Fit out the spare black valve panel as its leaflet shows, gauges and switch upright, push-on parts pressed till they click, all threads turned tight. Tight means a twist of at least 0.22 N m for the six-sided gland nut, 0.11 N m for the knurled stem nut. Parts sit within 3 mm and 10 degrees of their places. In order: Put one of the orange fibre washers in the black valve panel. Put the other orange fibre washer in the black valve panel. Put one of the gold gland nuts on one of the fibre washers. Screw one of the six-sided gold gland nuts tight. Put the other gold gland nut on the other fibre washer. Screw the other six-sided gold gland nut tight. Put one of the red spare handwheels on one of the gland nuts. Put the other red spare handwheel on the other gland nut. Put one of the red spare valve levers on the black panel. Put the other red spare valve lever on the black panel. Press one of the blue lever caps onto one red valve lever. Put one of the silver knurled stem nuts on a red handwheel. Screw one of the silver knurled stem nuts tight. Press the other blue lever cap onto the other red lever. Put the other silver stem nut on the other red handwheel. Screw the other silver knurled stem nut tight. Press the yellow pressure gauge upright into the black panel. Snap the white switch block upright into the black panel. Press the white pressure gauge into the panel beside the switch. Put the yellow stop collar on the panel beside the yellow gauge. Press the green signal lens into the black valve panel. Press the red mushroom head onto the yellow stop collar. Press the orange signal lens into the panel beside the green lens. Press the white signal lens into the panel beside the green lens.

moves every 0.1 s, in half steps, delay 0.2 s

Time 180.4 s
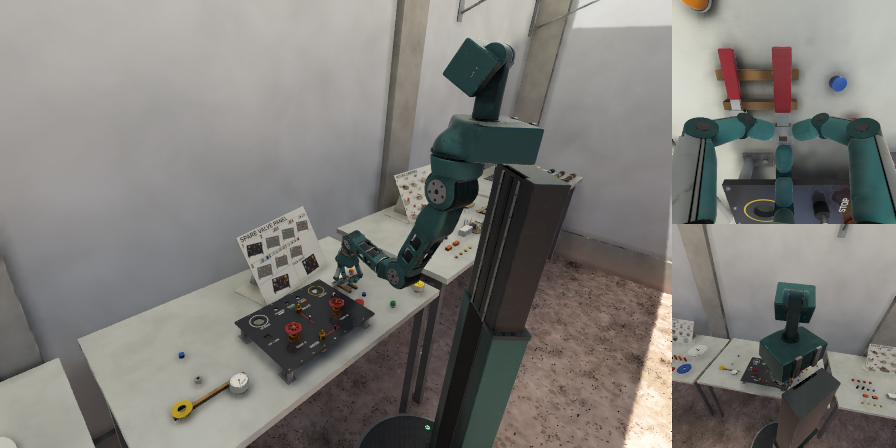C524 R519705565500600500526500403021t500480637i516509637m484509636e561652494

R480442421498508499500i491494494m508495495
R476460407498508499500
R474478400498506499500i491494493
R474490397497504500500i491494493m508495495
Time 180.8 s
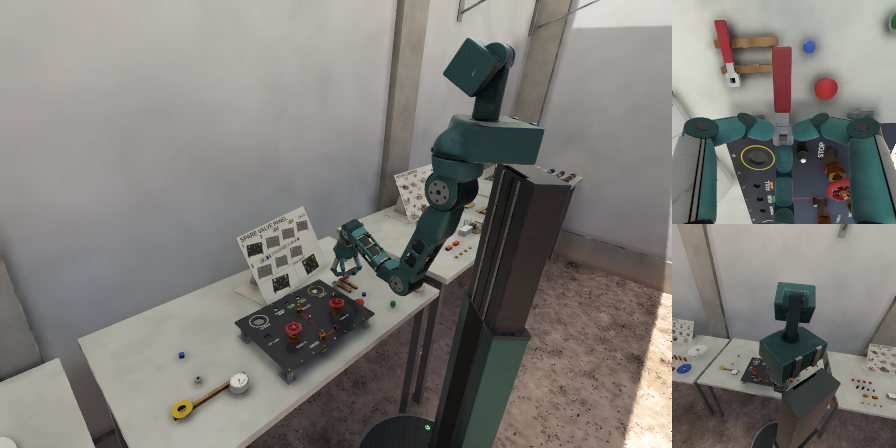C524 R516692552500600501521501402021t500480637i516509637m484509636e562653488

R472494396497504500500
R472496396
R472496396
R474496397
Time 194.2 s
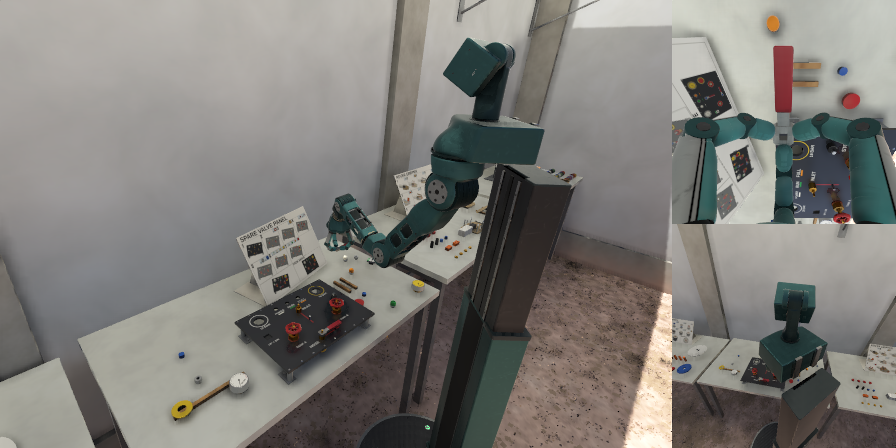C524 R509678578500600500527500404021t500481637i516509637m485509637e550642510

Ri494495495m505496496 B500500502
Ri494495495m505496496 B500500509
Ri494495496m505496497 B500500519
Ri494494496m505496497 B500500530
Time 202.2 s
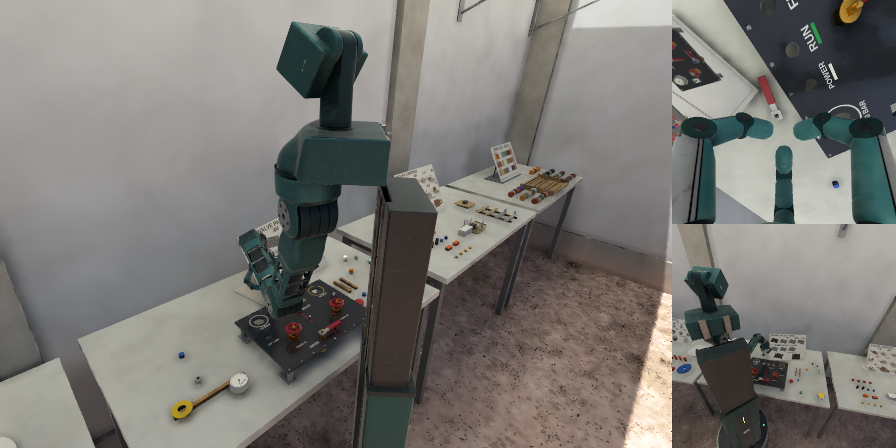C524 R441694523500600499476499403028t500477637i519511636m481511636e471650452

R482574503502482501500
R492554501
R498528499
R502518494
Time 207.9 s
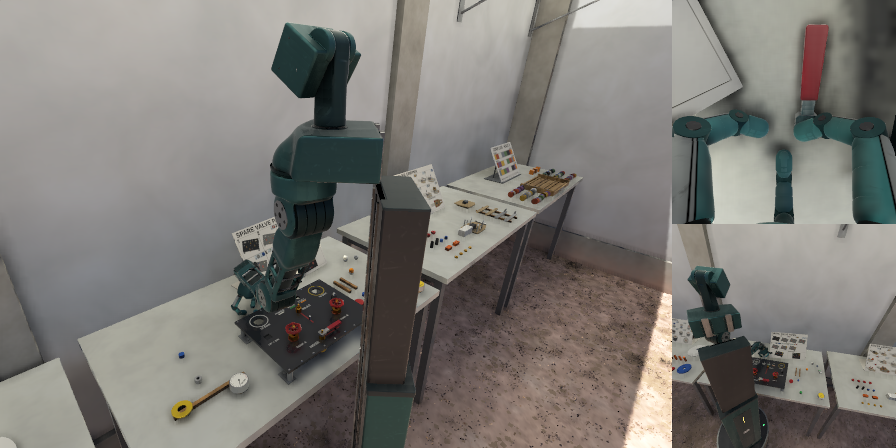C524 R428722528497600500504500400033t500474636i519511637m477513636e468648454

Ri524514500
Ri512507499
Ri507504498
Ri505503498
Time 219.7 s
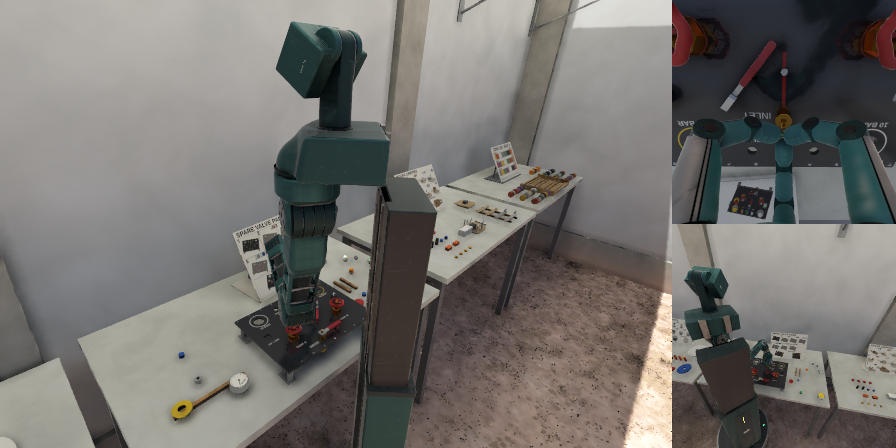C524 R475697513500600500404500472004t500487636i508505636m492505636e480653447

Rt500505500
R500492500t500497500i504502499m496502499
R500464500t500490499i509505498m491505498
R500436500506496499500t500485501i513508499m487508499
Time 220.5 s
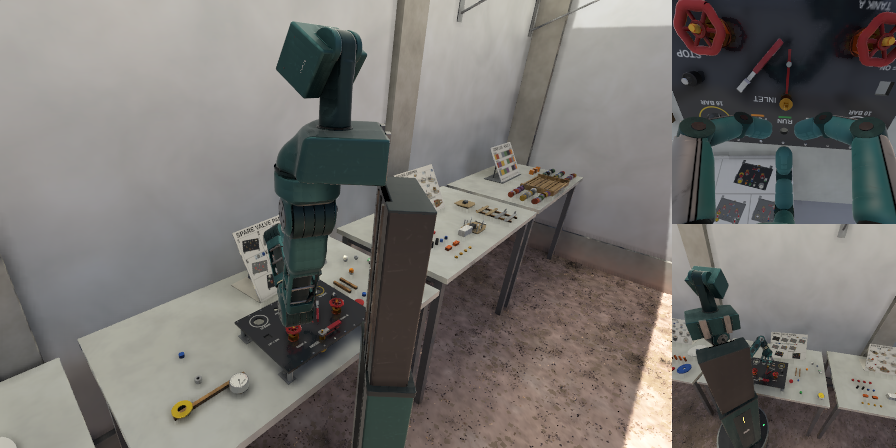C524 R475680513499600509407503464032t500475637i521512636m479512636e480653446

R500470500510494498500
hold
hold
R500500500
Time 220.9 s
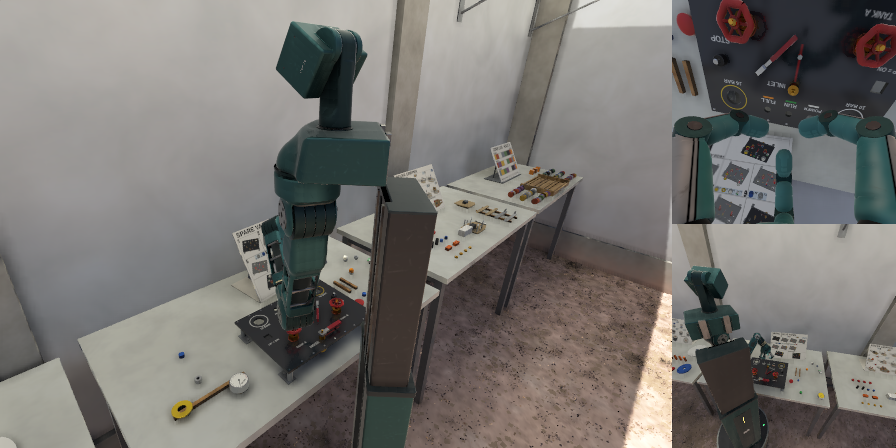C524 R475672513500598518409508459035t500474637i522513636m478513637e480654445

R498492499500498500500t500497500i503502500m497502500
R500468497507494498500t500492502i508505503m492505503
R501440498517490496500t500489507i510506507m490506507
R500416497522486492500i508504507
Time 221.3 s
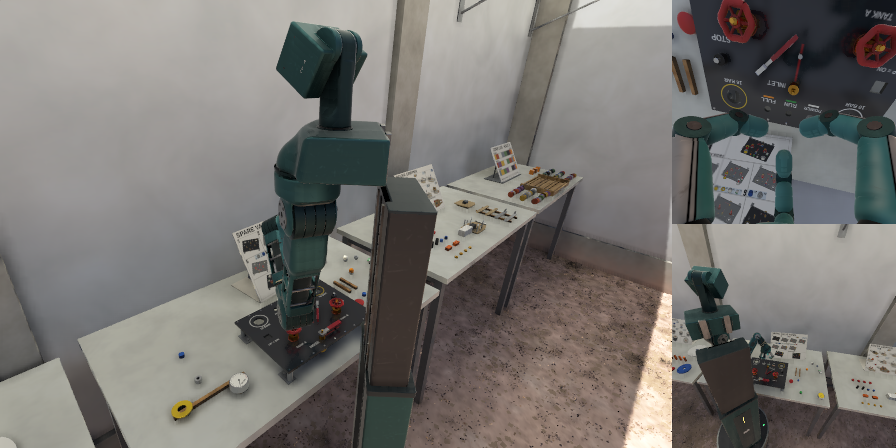C524 R475670513500598519410509458042t500471637i525515637m475515637e479653445

R498404499523486488500
R498400499521492484500
R498406499518496481500t500499501
R497422500513498482500
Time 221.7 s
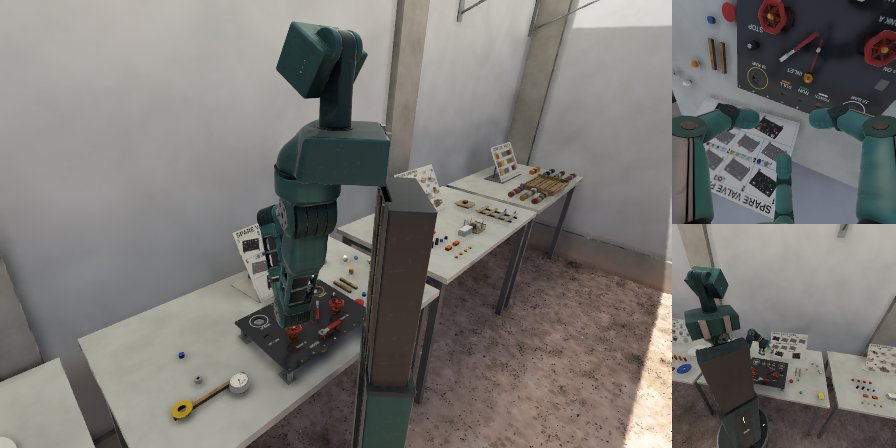C524 R476650513506593535415523453059t500463644i533519644m467519643e476652448

R497444500509500486500
R500472500t500500499
hold
hold
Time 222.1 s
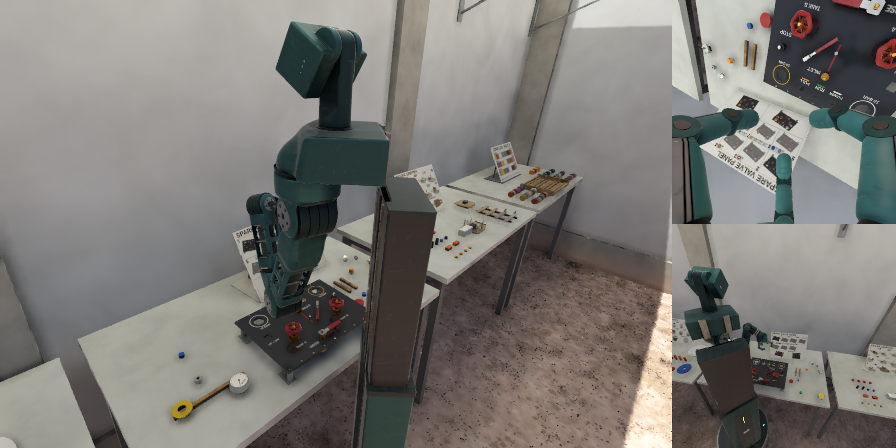C524 R475638513514590542418535454060t500462644i533519644m467519643e470649453

R500500500
R501506508497500497500t500498505i503502505m497502506
R507526532492498494500t500492509i508505509m492505509
R518546554486496491500t500487507i512507507m488507507
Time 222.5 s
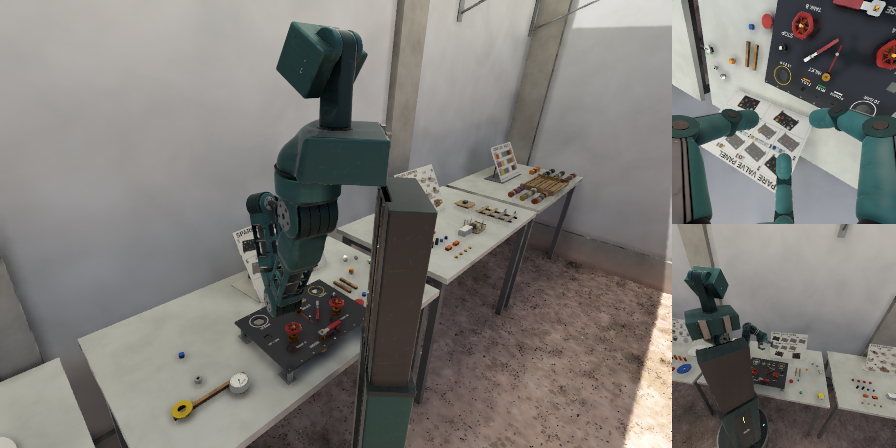C524 R476638513514590542418534454060t500462644i533519644m467519644e470649453

R524564565484494492500t500489504
R529574566481494495500t500493501
R531582557481494497500
R531586547480494502500
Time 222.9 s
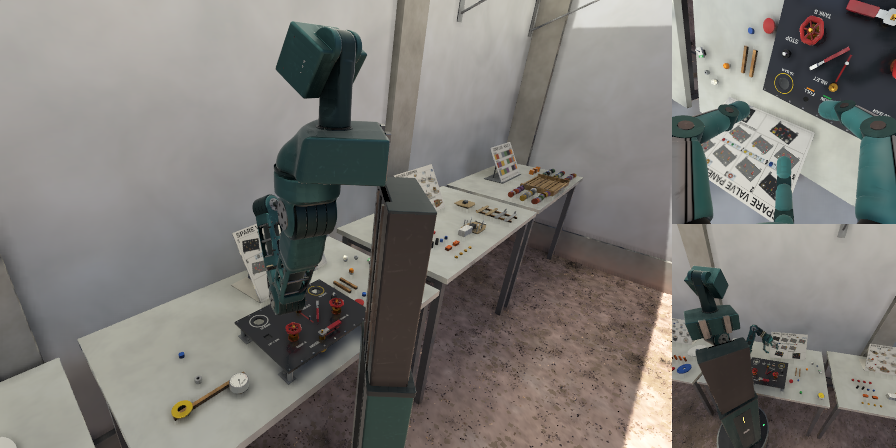C524 R480651526519593530422533447088t500448653i545526652m455526652e474649455

R535594537481496505500
R535596530482498509500
R533598520483500511500
R532598511483502514500
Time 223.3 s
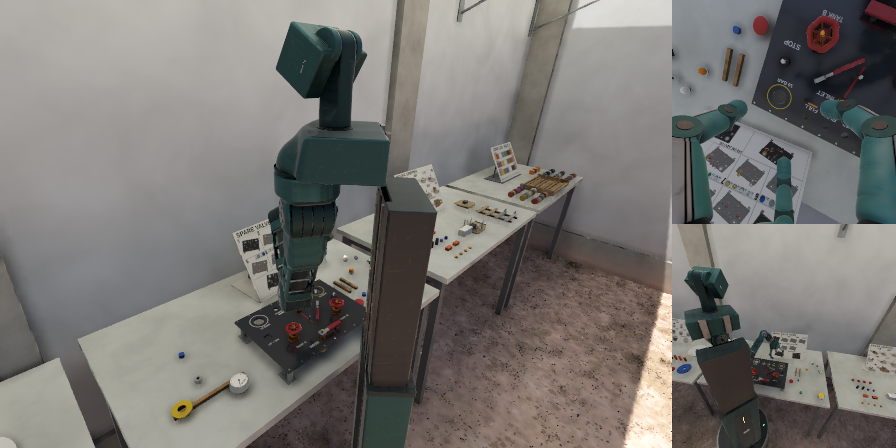C524 R486667533517597518423524441089t500447652i546526652m454526652e478649457

R531596503483504517500
R528590497484504516500
R522572495488504514500
R515550494493504512500
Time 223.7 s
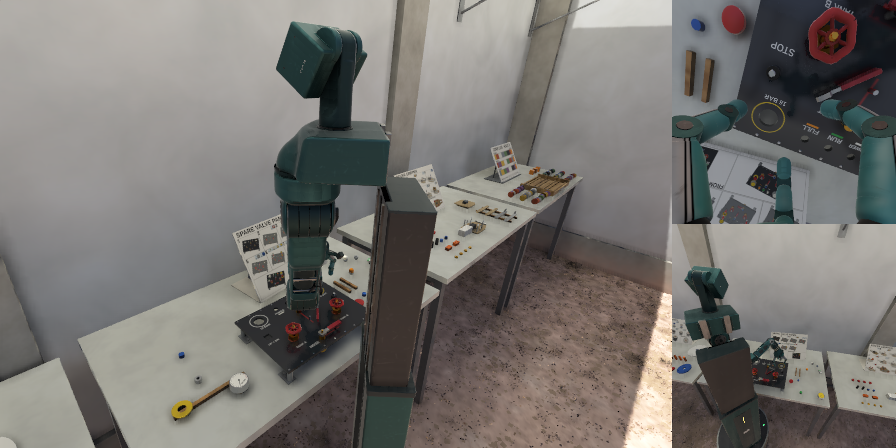C524 R493690535505600503420506440089t500447652i546526652m454526652e484649458

R507524495
hold
R500500497
hold
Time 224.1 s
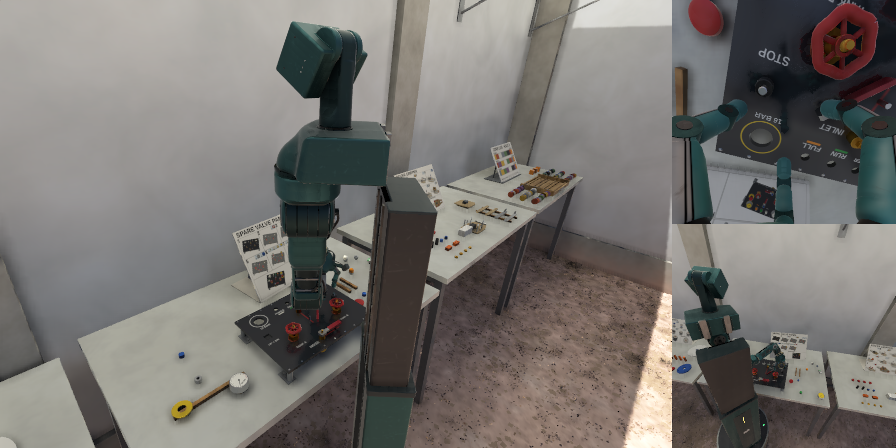C524 R495697534499600500419499442089t500447652i546526652m454526652e486649459

R500504500
R500512500
R498520499
R497522497
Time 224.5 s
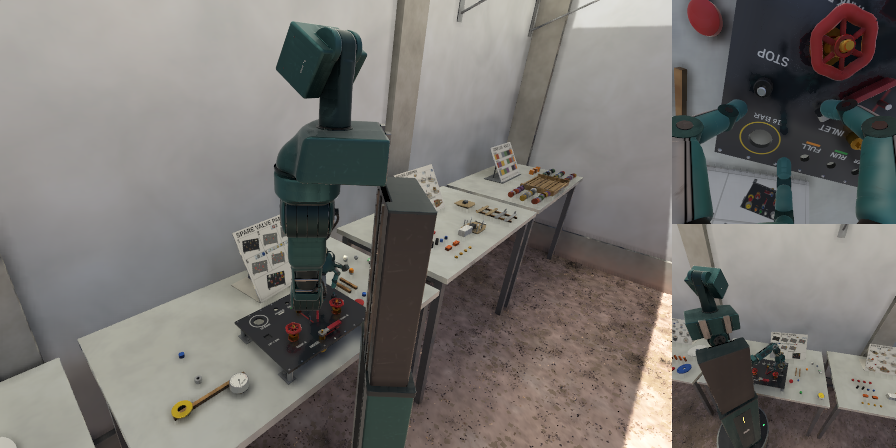C524 R495698534500600500419500442089t500447652i546526652m454526652e486649458

R496518499
R494512501
R492504501
R490500499
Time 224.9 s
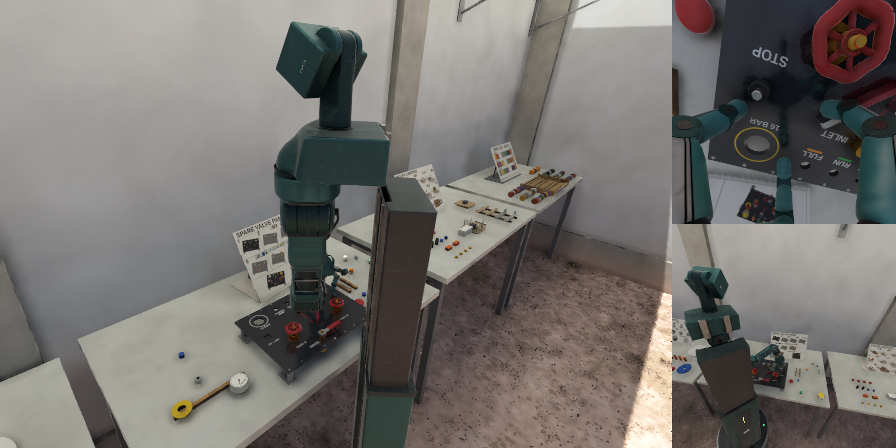C524 R495702533500600500419500442089t500447652i546526652m454526652e486649458

R488500498
R488500498
R488500498
R487498500
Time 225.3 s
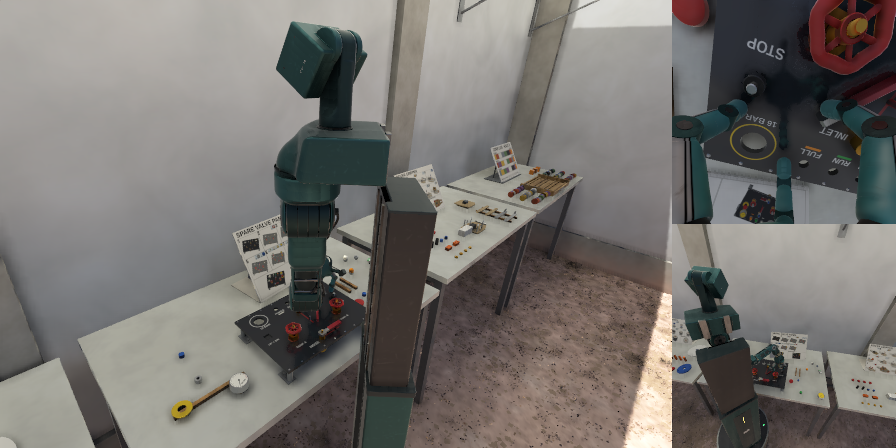C524 R492702533500600500419500442089t500447652i546526652m454526652e485649457

R487498500
R490494499
R490492499
R490492499
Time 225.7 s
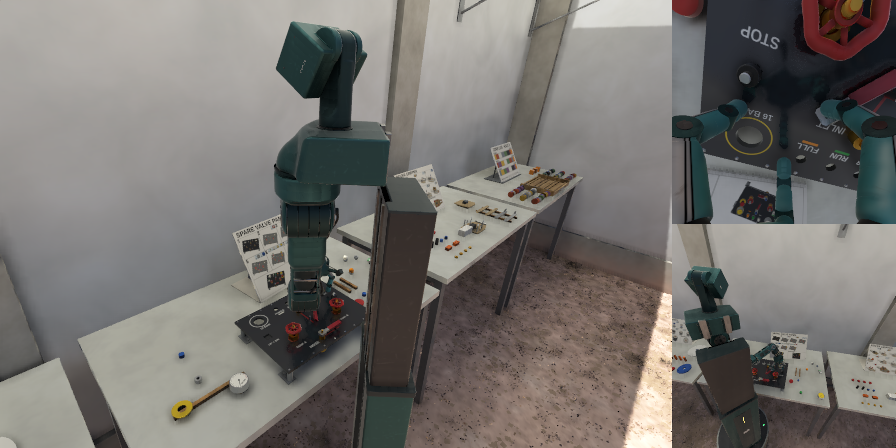C524 R490702533500600500419500442089t500447652i546526652m454526652e484649457

R490494499
hold
hold
hold
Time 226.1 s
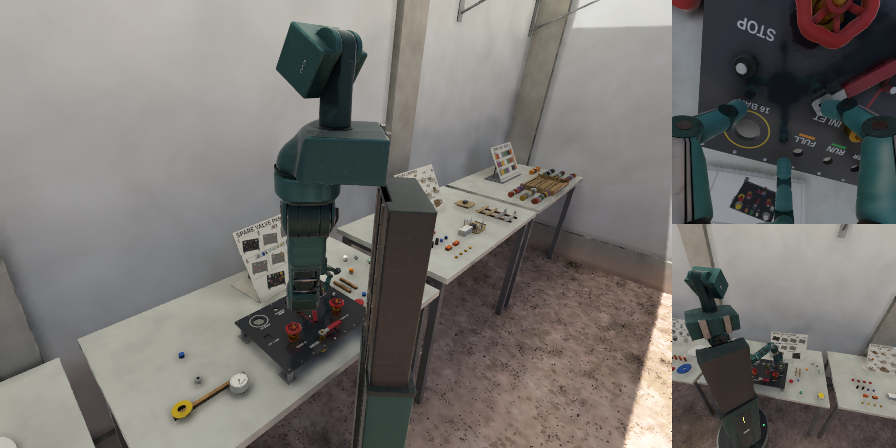C524 R488700533500600500419500442089t500447652i546526652m454526652e484649458

hold
R497506500
R494512501
R496514502
R499510502
R500506500
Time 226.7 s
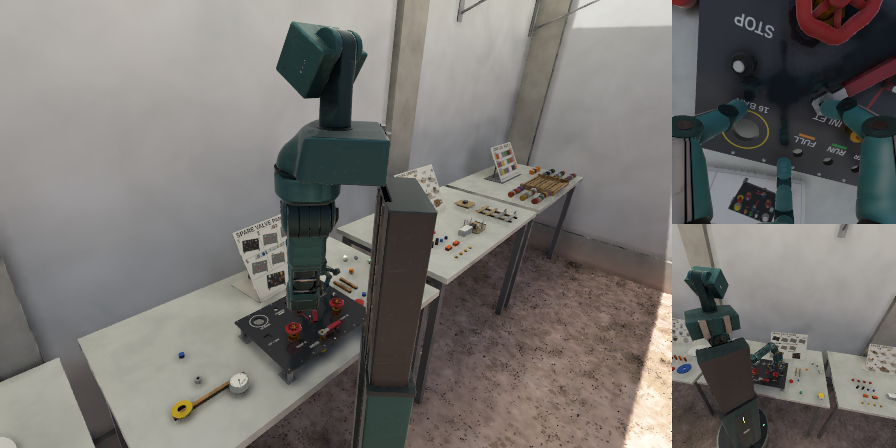C524 R487702533500600500419500442089t500447652i546526652m454526652e483649458

R500506500
R496504502
R493504505i500500501
R488504508
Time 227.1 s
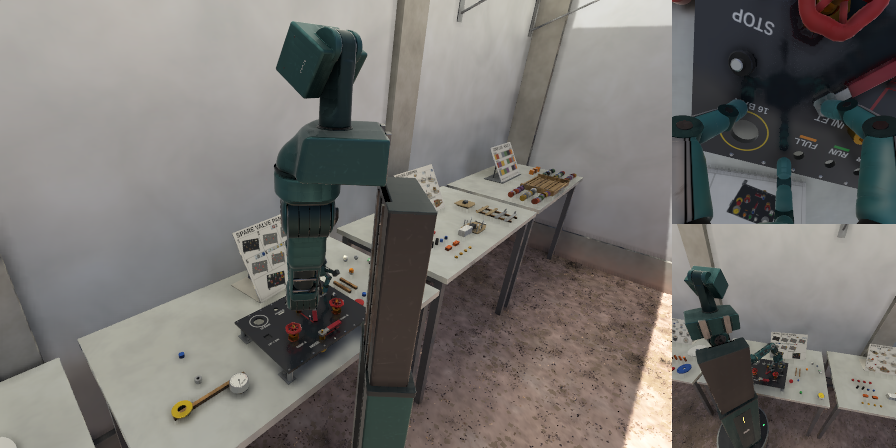C524 R487703533500600499419500442089t500447652i546527652m454526652e483649459

R484504513
R476504516
R472504518
R471504520i497498501
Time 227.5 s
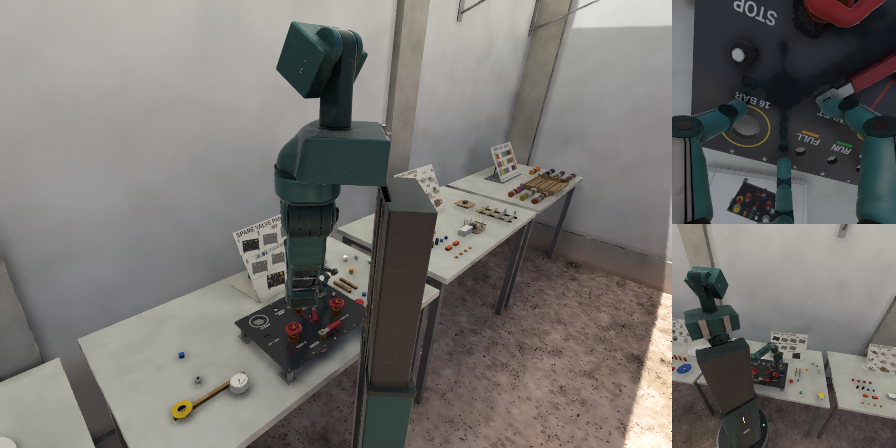C524 R485703535500600499419499442091t500447652i548528652m454526652e482647461

R472504521
R472506518
R472506518i496498500
R476506516i495497500
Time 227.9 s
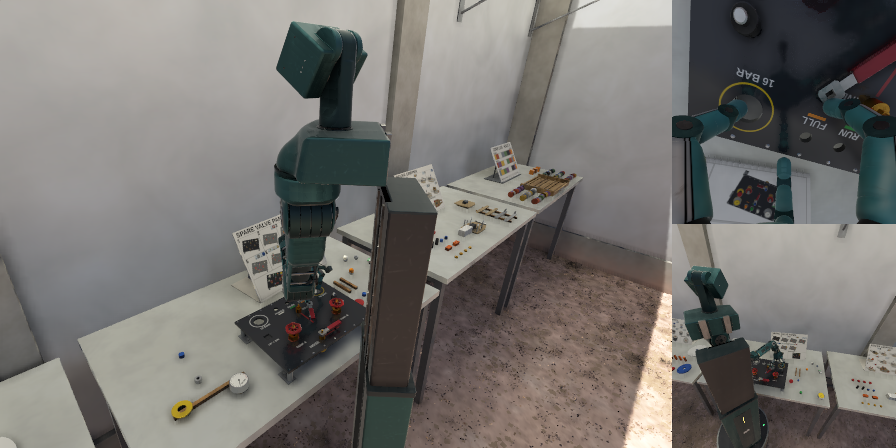C524 R479703539500600499419499442091t500447652i548528653m454526652e479644466

R480506515
R485504511
R489504507
R495500503
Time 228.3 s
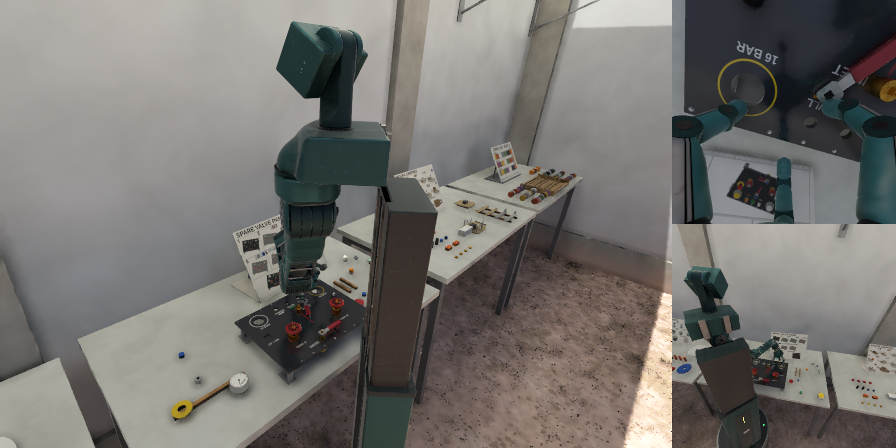C524 R475703543500600499419499442090t500447652i547527652m454526652e477642469

R497496500i496498500
R499488502
R500482497500502500500t500503500i497498500m503498500
R502484488500516500500t500508500i494496498m507496500
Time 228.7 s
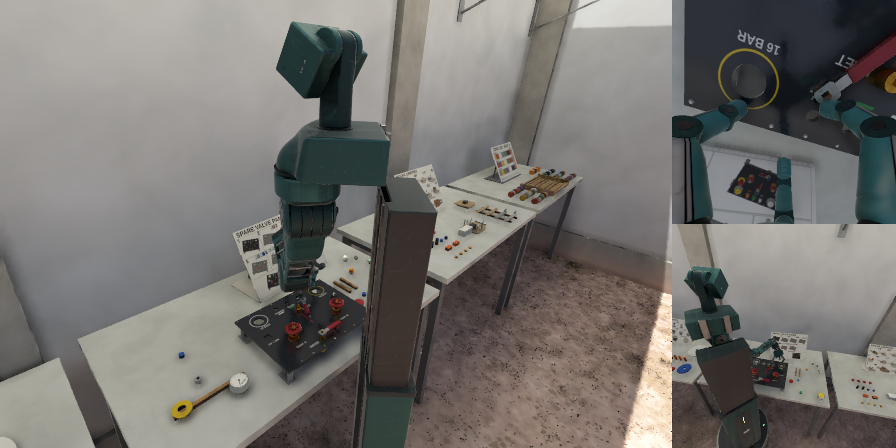C524 R474702543500600499419500442087t500447652i544525652m454526652e476642469

R502490478500530500500t500512495i490494491m511494495
R503494474500538500500t500512491i490494488m510494491
R502494473500540500500t500511488i489494487m510494487
R503496471498538499500t500512489i490494492m510494489
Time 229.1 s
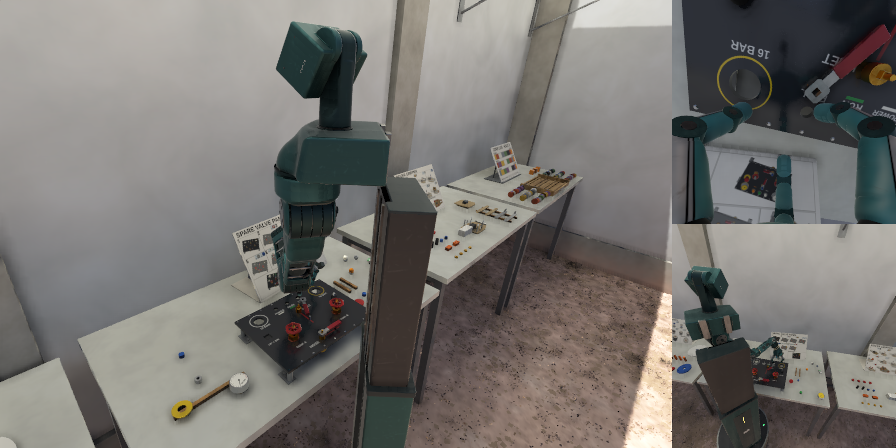C524 R474699540500600500411500454066t500457650i534520647m463521649e476642469

R505498473498538499500t500510493i497498496m509495493
R503500474500538500500i498499499m503498498
R503500474500538500500t500503499i497499499m503498499
R503500474500538500500t500501501i499499500m501499500
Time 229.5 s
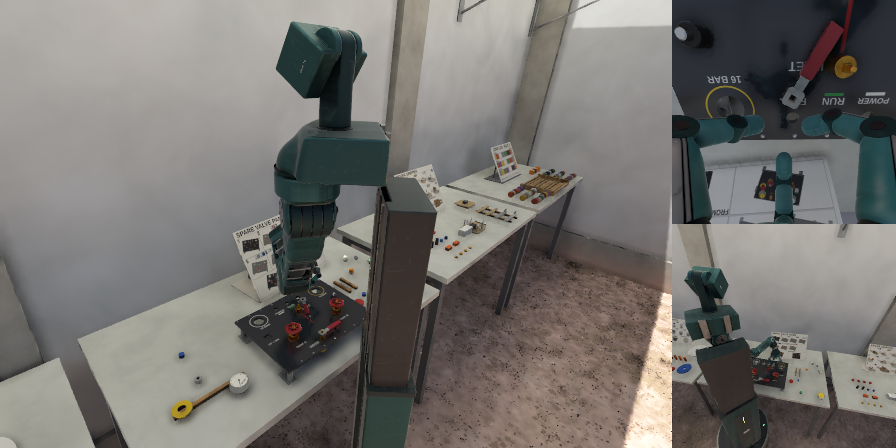C524 R475699534500600500402500482041t500472637i525515637m475514637e476643468

R503500474498536499500t500494503i495497498m505497498
R503500484497524500500t500501499i499499500m501499500
hold
R500500500t500504498
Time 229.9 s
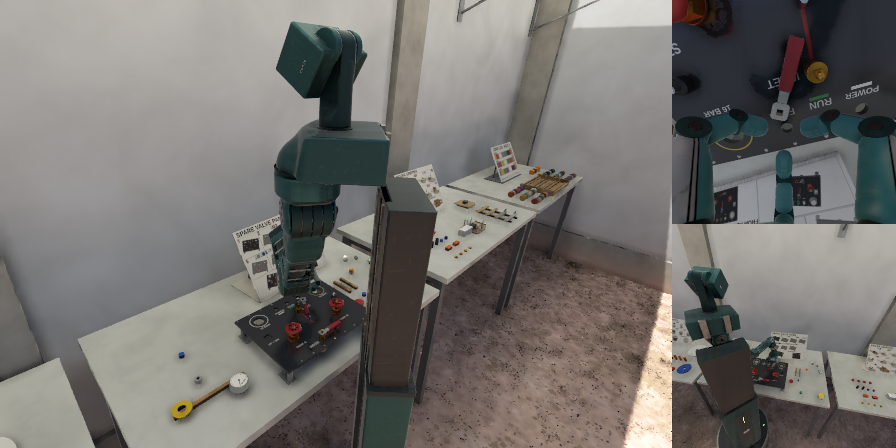C524 R475699529500600500400500508037t500470639i522513636m478513636e476643467

hold
hold
R504510498500508500500
R509522495500516500500
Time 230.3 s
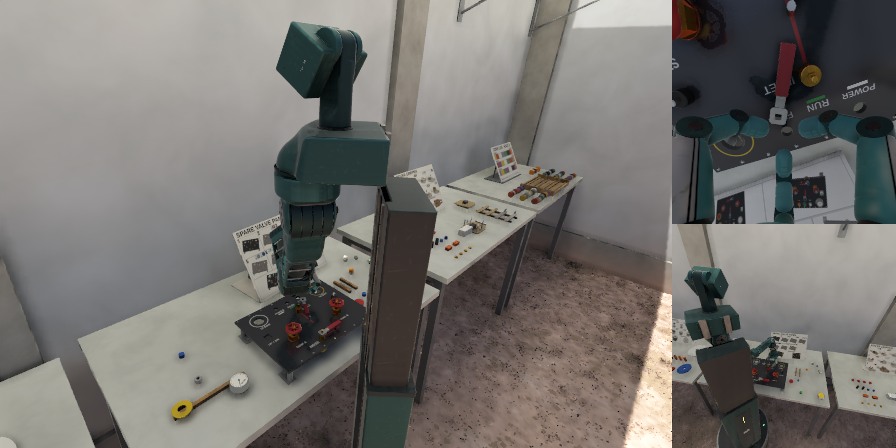C524 R476699529500600499400500510035t500474637i522513636m478513636e476643467

R511528493500520500500
R509530495501518498500
R505528497500512500500
R501526498
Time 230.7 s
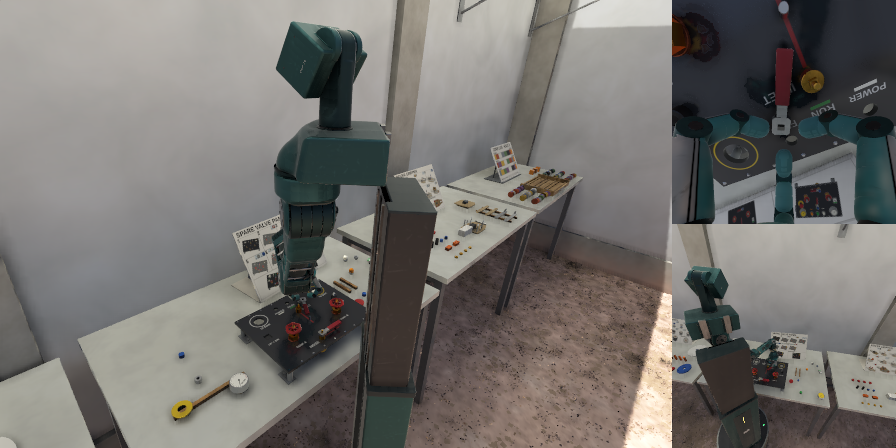C524 R477703528500600500402500521035t500474637i522513636m478513637e477643468

R500518500
R500512500
R500506500
hold
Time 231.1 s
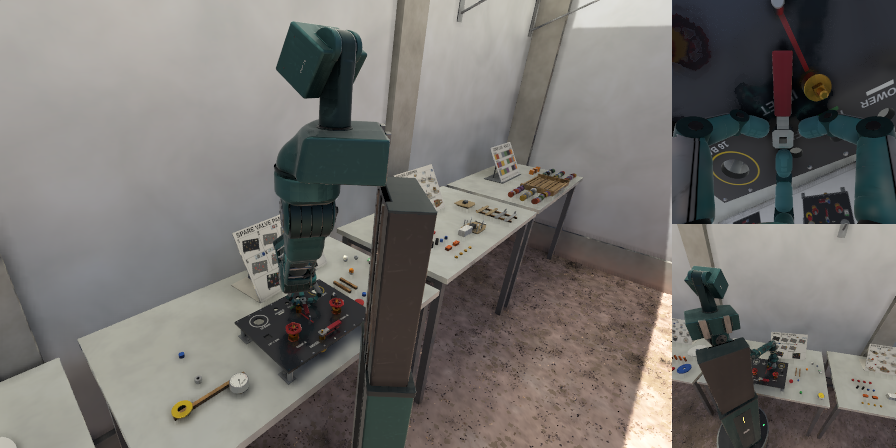C524 R478708528500600499403500524035t500474637i522513636m478513637e477642469

hold
Rt500505500i496498500m504497500
hold
Rt500504500i496498500m504497500
Rt500503500i496498500m505497500
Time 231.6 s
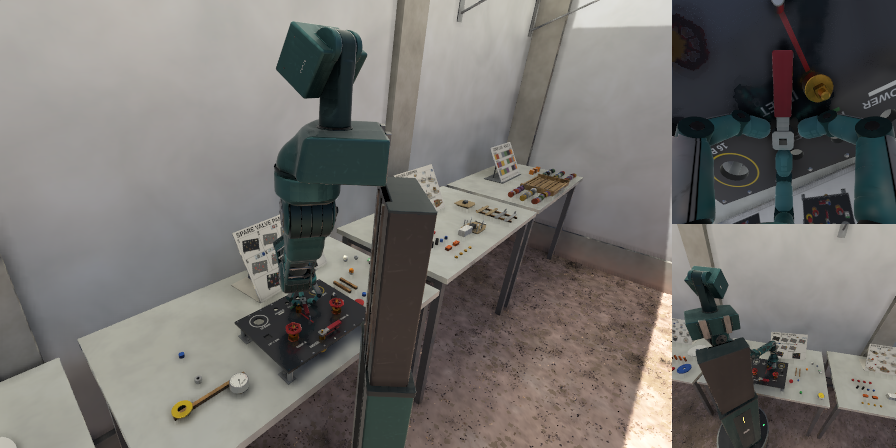C524 R478709528500600499403500524031t500477637i521512636m479512637e477642469

Rt500503500i496498500m502499500
Rt500499500i496498500m499500500
Rt500501498i497498498m503498497
Rt500503497i495497496m507496495
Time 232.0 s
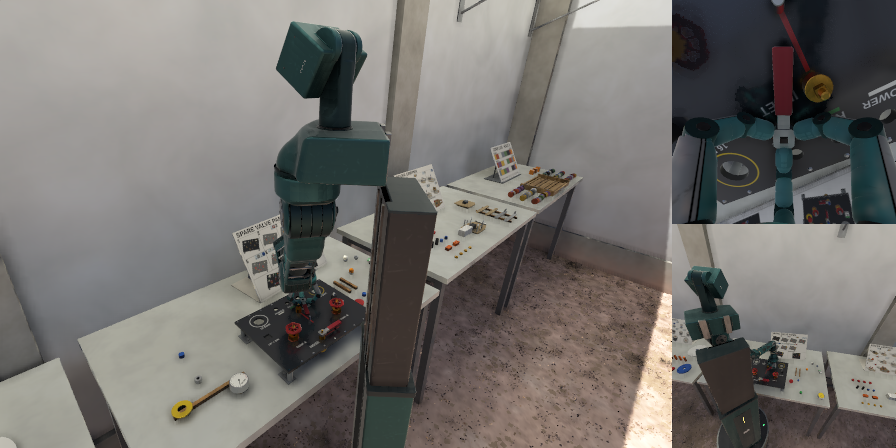C524 R478708528500600499403500524024t500480637i517510637m482510637e477642469

Rt500504497
Rm506496497
hold
hold
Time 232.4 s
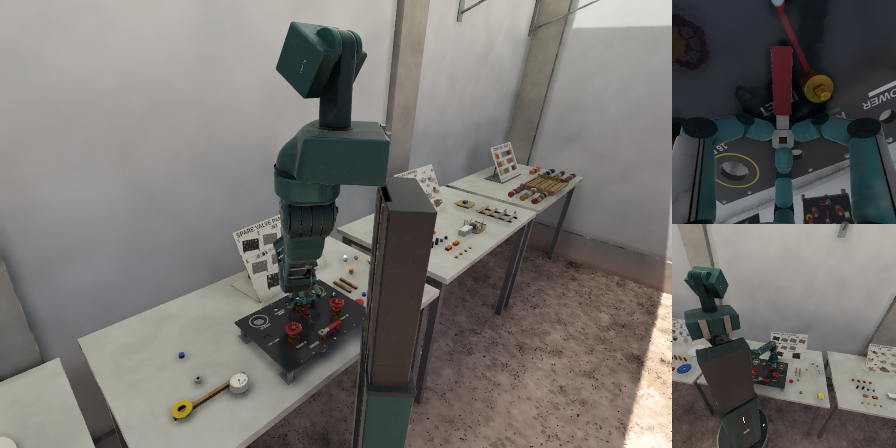C524 R478709528500600499403500524022t500480636i516509636m484509636e477642469

Rm505497497
hold
hold
R500494500
R500488500
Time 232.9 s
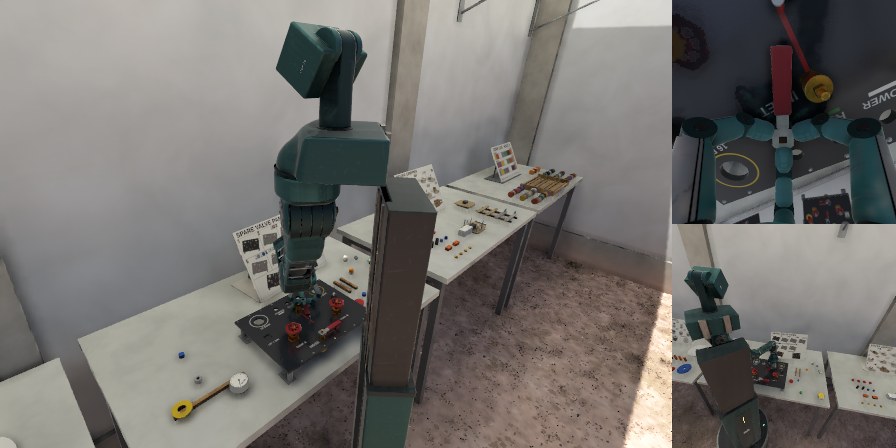C524 R478709528500600499403500524022t500480636i516509636m484509636e477642469

R500484500500494500500
R501482498500486500500
R500478497501478498500
R499474494501474498500i495496496m504497498
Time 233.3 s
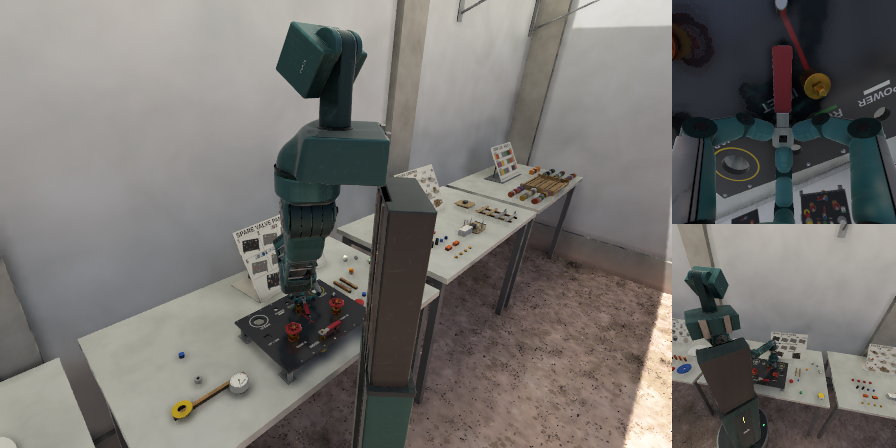C524 R478706528500600499402500520021t500480636i516509636m484509635e477643468

R499474492500472500500
R497476487500470500500
R497478482500470500500
R495482478500472500500i495496496m503497498
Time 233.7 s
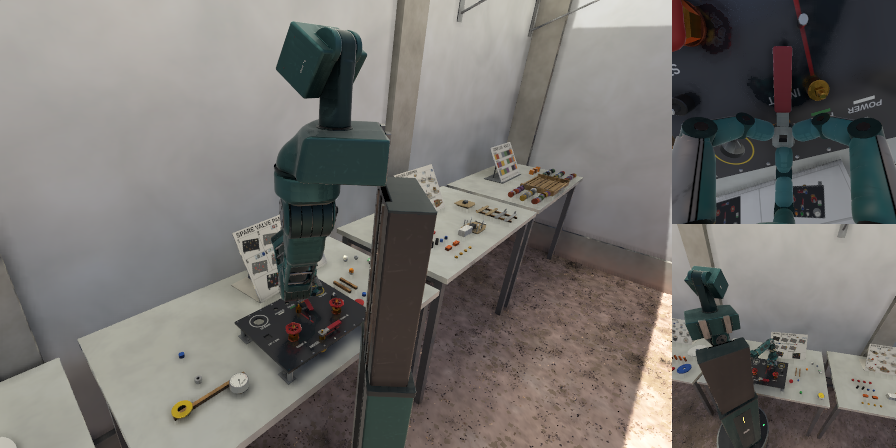C524 R478700526500600500400500499021t500480636i516509636m484509636e478646463

R493488471500474500500i495496496m503497498
R494494466500478500500i495496496m503497498
R494498466500482500500i495496496m503496498
R493500468500488500500i496496496m503496498
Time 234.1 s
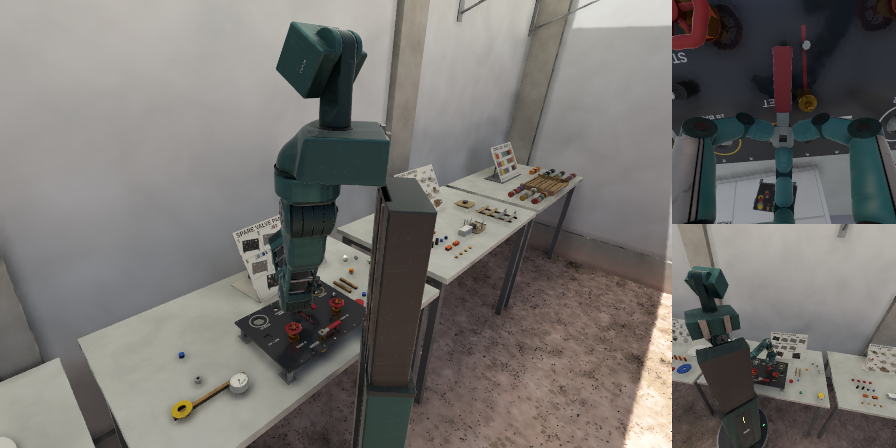C524 R476697520500600500402500480021t500480636i516509636m484509636e479650455

R495502472500494500500i496496496m503496498
R495504478i496496496m503496498
R496504483i496496496m503496498
R497502487i496495496m503496498
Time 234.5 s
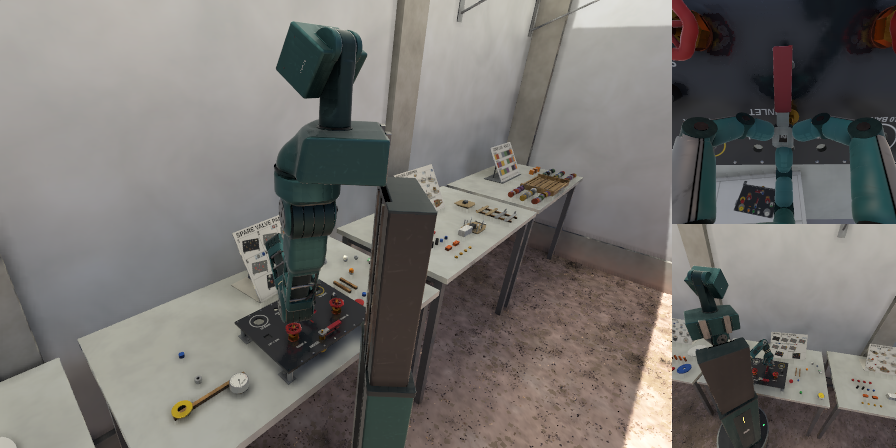C524 R475698514500600500403500474021t500480636i516509636m484509636e480652448

Ri496495496m503496498
Ri496495496m503496498
Ri496495496m503496498
Ri496495496m503496498
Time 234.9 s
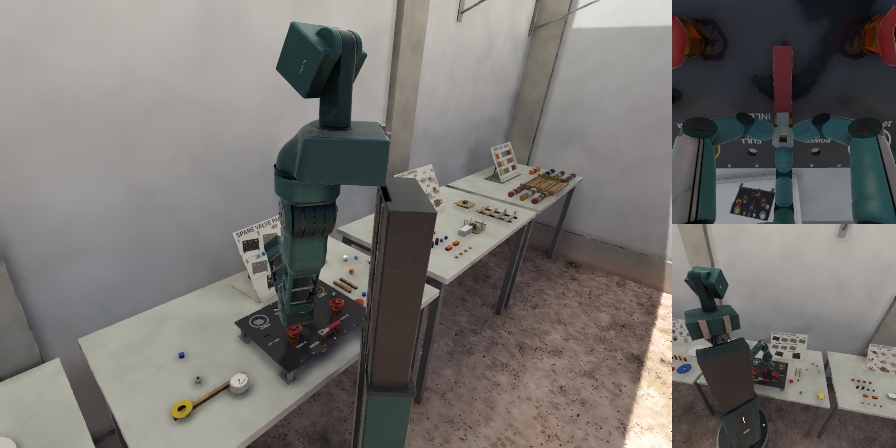C524 R475698513500600500403500475021t500480636i516509635m484509636e480653447

R500500500498500499500i496495496m503496498
R499504502498498493500i496495496m503496498
R499510502497498485500i496495496m503496498
R497512500497498485500i496495496m502496498
R497510500499500492500i496495496m502496498
R499510502t500504498i496495496m502496498
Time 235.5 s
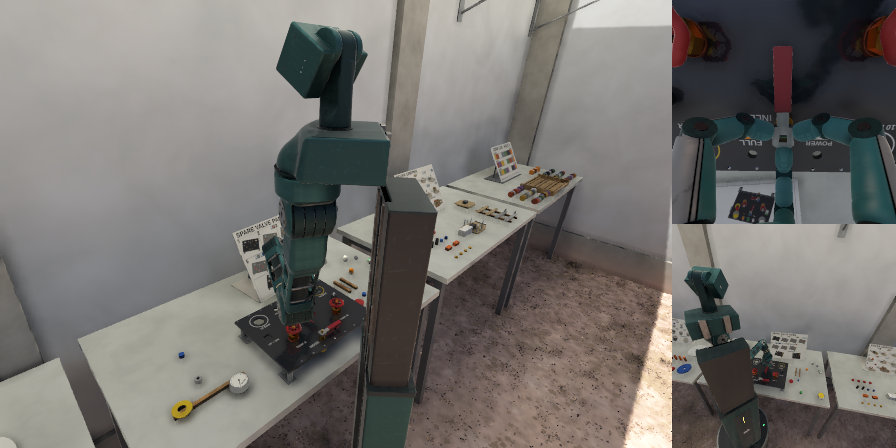C524 R475700513507600499404507474021t500480636i516509635m484509636e478652448

R500512500i496495496m502496498
R500512500i496495496m502496498
R501512498i496495497m502496499
R500512500i496495497m502496499
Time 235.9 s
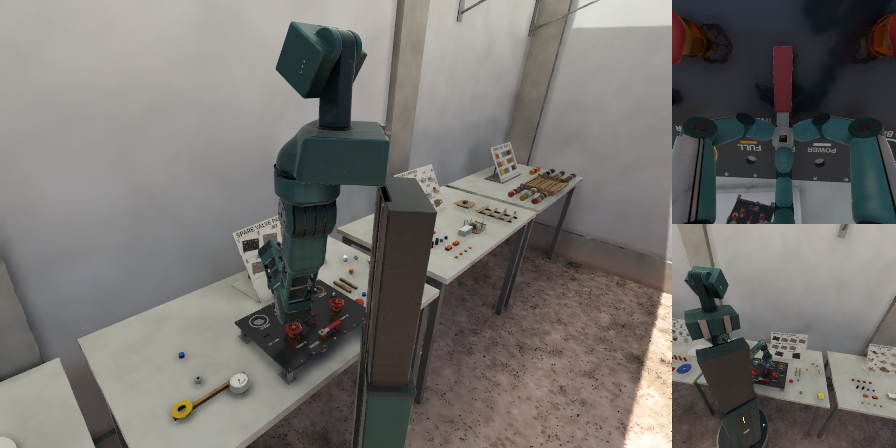C524 R475702513509600498404509474021t500480636i516509635m484509636e478652449

R500512500i496495497m502496499
R500508500i496495496m502496498
R500504500i496495496m502496498
Rt500504498i495494496m503496498
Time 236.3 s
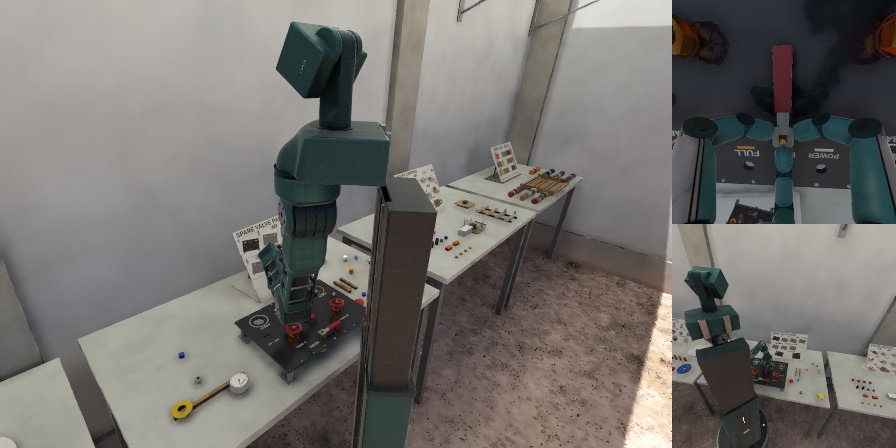C524 R475704513509600498404509474021t500480636i516510636m484509636e478652448

Rt500505498i494493495m504495497
Rt500506497i493493494m505494496
Rt500503498i496496497m503497498
Rt500501500i499499500m501499500
Rt500499500i501500500m499500500
Rt500498500i502501500m498501500
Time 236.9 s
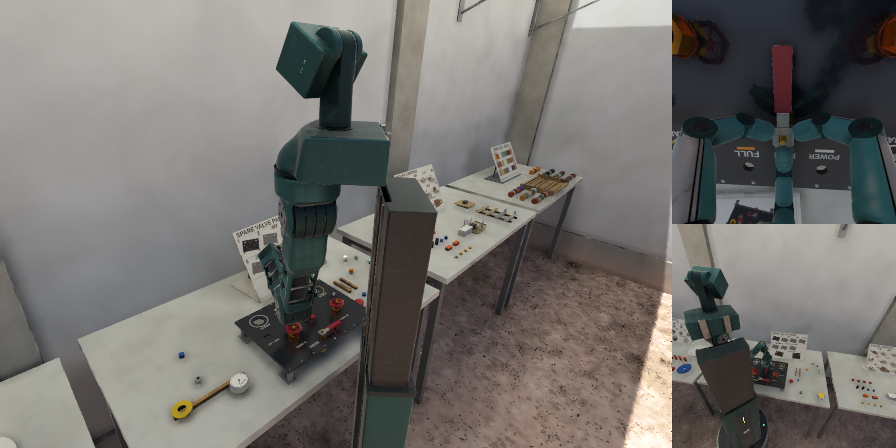C524 R475704513509600499404509474022t500480635i517510636m484509636e478652448

Rt500497500i502501500m498501500
Rt500497500i503502500m497502500
Rt500497500
Rt500499500m497502500
R500492500t500500501i501501501
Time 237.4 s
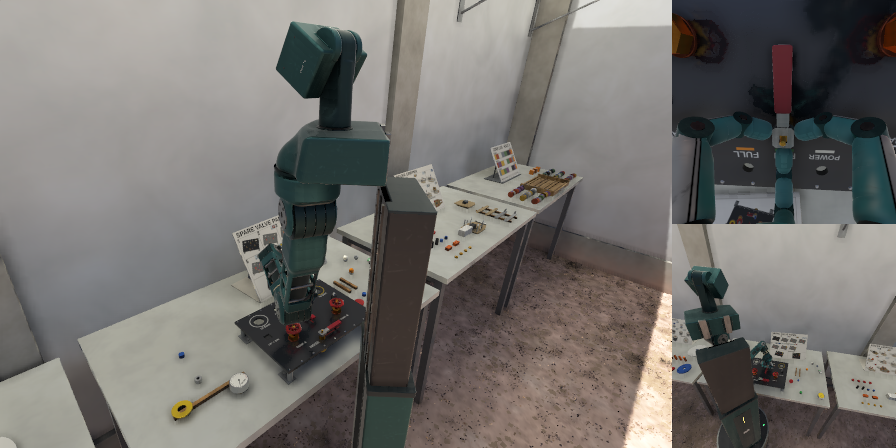C524 R475705513509600498404509474028t500476635i519511635m482511636e478652448

R500474500
R500454500
R500436500502498501500
R500434500504494501500
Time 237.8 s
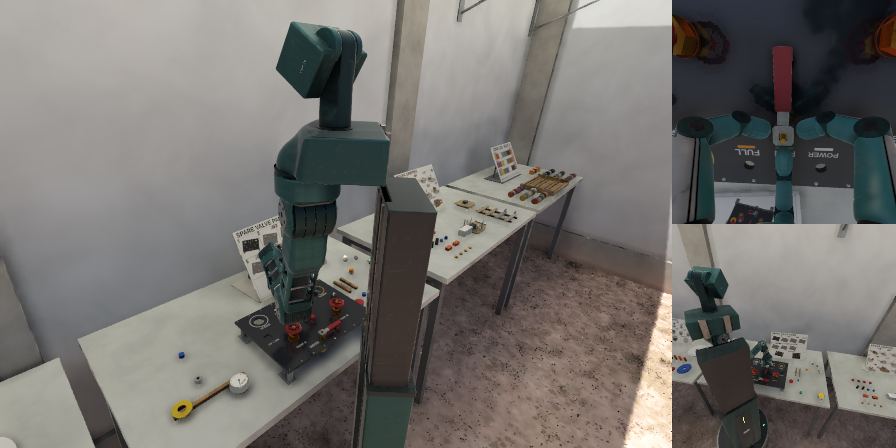C524 R475701513509600499404509474031t500476636i520512636m479512636e478652449

R501444498506492499500
R500462497506492499500
R498482499
R500496500
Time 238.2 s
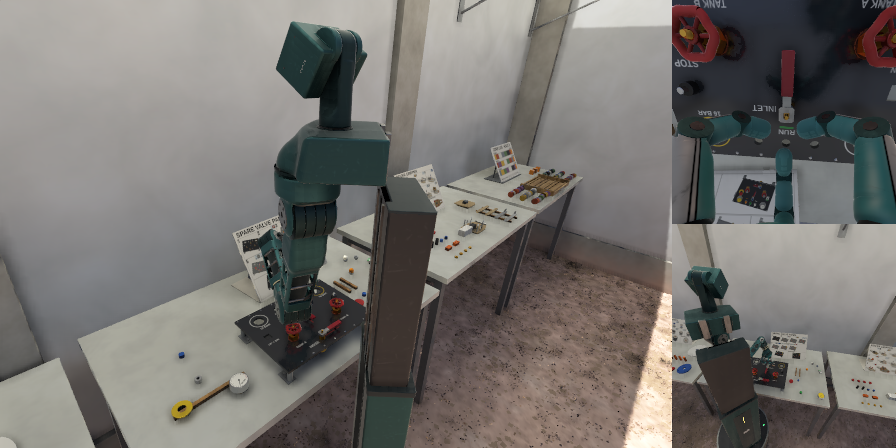C524 R475689513509600502405509471031t500476636i521512636m479512636e478652448

hold
hold
Rt500498501i502501501m499501501
Rt500488509i510506509m490506509
Rt500470516i528516517m472516517
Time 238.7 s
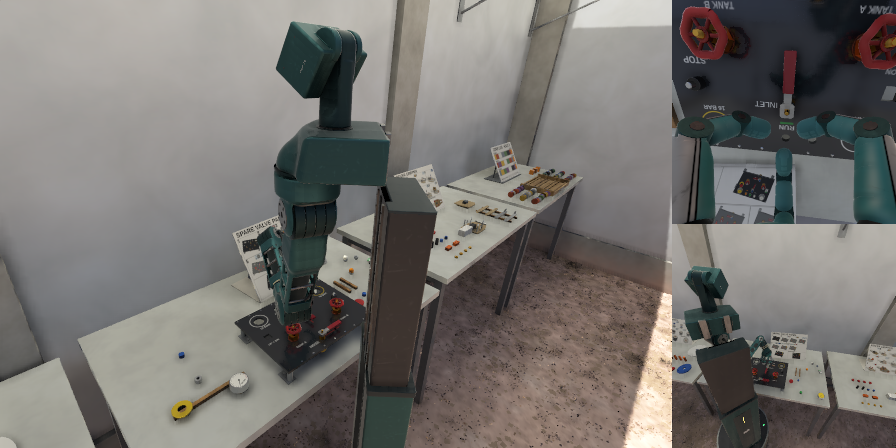C524 R475687513509600503405509469031t500476636i521512636m479512636e478652448

Rt500453515i539522515m461522515
Rt500458507i541524506m459524506
Rt500473500
Rt500486498
